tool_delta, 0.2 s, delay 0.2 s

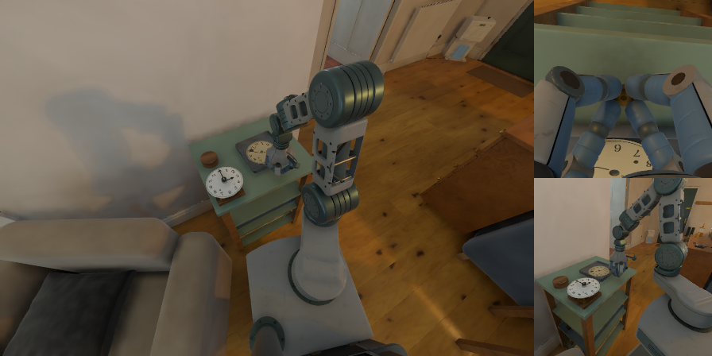R 52 664 489, 0 100 0, -98 0 20, 13, tips 0 -15 157, 16 0 157, 0 17 157, -16 0 157. Base. Camera 713, 0 83 56, 100 0 0

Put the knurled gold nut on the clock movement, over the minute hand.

R527550421500500415487t500506497i490500495m500490495r507500497 B500500500
